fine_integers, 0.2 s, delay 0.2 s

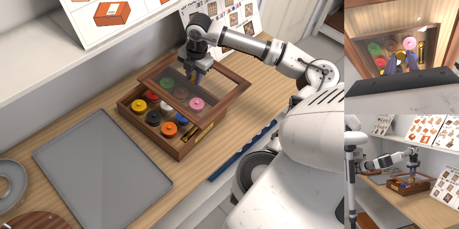R 641 -232 158, 0 1 -100, -100 -8 -1, 27. Base. Camera 205 351 967, 39 -42 -82, -73 -68 1
64117,-23175,15810,-23027,21231,34,2744,0,0,0

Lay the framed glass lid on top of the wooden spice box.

66272,-15980,12896,-23212,21030,35,0,-4,-9,0
